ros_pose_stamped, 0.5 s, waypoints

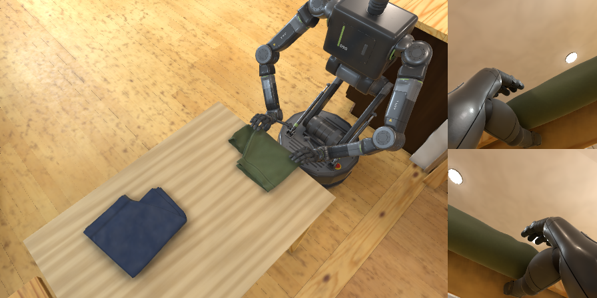R 539 -100 753, 97 20 -9, 9 0 100, 84, tips 15 0 125, 21 98 126, 4 99 125, -12 100 122, -28 100 105. L 541 101 753, 97 -21 -8, -9 0 -100, 83, tips 15 0 125, 20 -96 127, 4 -99 125, -13 -99 122, -28 -100 105. Base. Camera 1231 405 1965, -37 -39 -85, -72 69 -1
right_pose: {position: {x: 0.5394, y: -0.1002, z: 0.7529}, orientation: {x: 0.469, y: 0.568, z: 0.528, w: 0.422}}
right_gripper: {position: 0.0837}
right_thumb: {thumb_x: 0.0148, thumb_y: -0.0003, thumb_z: 0.1246}
right_index: {index_x: 0.0211, index_y: 0.0981, index_z: 0.1256}
right_middle: {middle_x: 0.0042, middle_y: 0.0987, middle_z: 0.1252}
right_ring: {ring_x: -0.0125, ring_y: 0.0996, ring_z: 0.1221}
right_little: {little_x: -0.0277, little_y: 0.0997, little_z: 0.1048}
left_pose: {position: {x: 0.5410, y: 0.1014, z: 0.7528}, orientation: {x: -0.466, y: 0.570, z: -0.531, w: 0.419}}
left_gripper: {position: 0.0825}
left_thumb: {thumb_x: 0.0152, thumb_y: 0.0000, thumb_z: 0.1248}
left_index: {index_x: 0.0204, index_y: -0.0960, index_z: 0.1271}
left_middle: {middle_x: 0.0038, middle_y: -0.0991, middle_z: 0.1253}
left_ring: {ring_x: -0.0125, ring_y: -0.0992, ring_z: 0.1219}
left_little: {little_x: -0.0281, little_y: -0.0996, little_z: 0.1049}
base: {forward: 0.0000, left: 0.0000, turn_left: 0.000}

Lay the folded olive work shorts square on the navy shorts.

right_pose: {position: {x: 0.5281, y: -0.1032, z: 0.7649}, orientation: {x: 0.469, y: 0.568, z: 0.528, w: 0.422}}
right_gripper: {position: 0.0529}
right_thumb: {thumb_x: 0.0148, thumb_y: 0.0143, thumb_z: 0.1245}
right_index: {index_x: 0.0211, index_y: 0.0820, index_z: 0.1255}
right_middle: {middle_x: 0.0043, middle_y: 0.0823, middle_z: 0.1252}
right_ring: {ring_x: -0.0125, ring_y: 0.0838, ring_z: 0.1213}
right_little: {little_x: -0.0275, little_y: 0.0848, little_z: 0.1091}
left_pose: {position: {x: 0.5282, y: 0.1026, z: 0.7648}, orientation: {x: -0.466, y: 0.570, z: -0.532, w: 0.419}}
left_gripper: {position: 0.0525}
left_thumb: {thumb_x: 0.0153, thumb_y: -0.0147, thumb_z: 0.1241}
left_index: {index_x: 0.0207, index_y: -0.0806, index_z: 0.1248}
left_middle: {middle_x: 0.0038, middle_y: -0.0828, middle_z: 0.1253}
left_ring: {ring_x: -0.0125, ring_y: -0.0847, ring_z: 0.1219}
left_little: {little_x: -0.0274, little_y: -0.0858, little_z: 0.1093}
base: {forward: 0.0000, left: 0.0003, turn_left: 0.000}
